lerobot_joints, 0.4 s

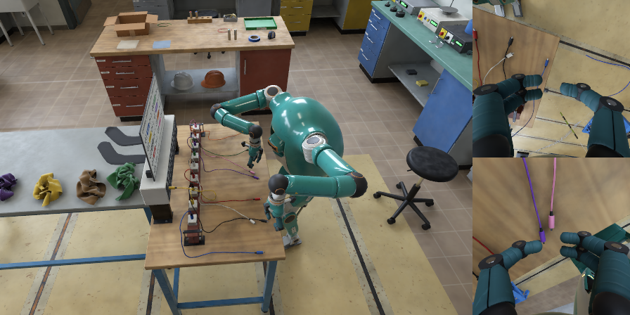R joints 97 33 -69 132 83 -97 -102, 274 -4 85, 0 1 -100, -76 -65 -1, 24, tips 0 -21 129, 12 20 130, -12 20 131. L joints 99 113 -63 101 110 -100 -75, 395 488 270, 0 0 -100, 2 100 0, 24, tips 0 21 129, 12 -20 130, -12 -20 130. Torso joints 418. Base. Camera 749 1076 1300, -23 -67 -70, -94 33 -1
{"right_j1.pos": 97.4, "right_j2.pos": 32.8, "right_j3.pos": -69.5, "right_j4.pos": 132.3, "right_j5.pos": 82.8, "right_j6.pos": -97.0, "right_j7.pos": -101.8, "right_grip.pos": 19, "right_thumb_x.pos": 0.0, "right_thumb_y.pos": -21.4, "right_thumb_z.pos": 129.5, "right_index_x.pos": 11.5, "right_index_y.pos": 20.3, "right_index_z.pos": 130.2, "right_middle_x.pos": -11.5, "right_middle_y.pos": 20.0, "right_middle_z.pos": 130.5, "left_j1.pos": 98.8, "left_j2.pos": 112.9, "left_j3.pos": -63.4, "left_j4.pos": 101.2, "left_j5.pos": 110.0, "left_j6.pos": -100.0, "left_j7.pos": -75.4, "left_grip.pos": 19, "left_thumb_x.pos": 0.0, "left_thumb_y.pos": 21.1, "left_thumb_z.pos": 129.3, "left_index_x.pos": 11.5, "left_index_y.pos": -20.2, "left_index_z.pos": 130.1, "left_middle_x.pos": -11.5, "left_middle_y.pos": -20.0, "left_middle_z.pos": 130.1, "t1.pos": 418.0, "forward.pos": 0.0, "left.pos": 0.0, "turn_left.pos": 0.0}

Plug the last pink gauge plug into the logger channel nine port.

{"right_j1.pos": 90.7, "right_j2.pos": 34.7, "right_j3.pos": -76.6, "right_j4.pos": 132.2, "right_j5.pos": 71.7, "right_j6.pos": -93.3, "right_j7.pos": -102.8, "right_grip.pos": 19, "right_thumb_x.pos": 0.0, "right_thumb_y.pos": -22.1, "right_thumb_z.pos": 130.0, "right_index_x.pos": 11.5, "right_index_y.pos": 20.9, "right_index_z.pos": 130.3, "right_middle_x.pos": -11.5, "right_middle_y.pos": 20.7, "right_middle_z.pos": 130.6, "left_j1.pos": 98.8, "left_j2.pos": 112.9, "left_j3.pos": -63.4, "left_j4.pos": 101.2, "left_j5.pos": 110.0, "left_j6.pos": -100.0, "left_j7.pos": -75.4, "left_grip.pos": 19, "left_thumb_x.pos": 0.0, "left_thumb_y.pos": 21.4, "left_thumb_z.pos": 129.4, "left_index_x.pos": 11.5, "left_index_y.pos": -20.3, "left_index_z.pos": 130.1, "left_middle_x.pos": -11.5, "left_middle_y.pos": -20.1, "left_middle_z.pos": 130.0, "t1.pos": 418.0, "forward.pos": -0.1, "left.pos": -0.1, "turn_left.pos": 0.0}
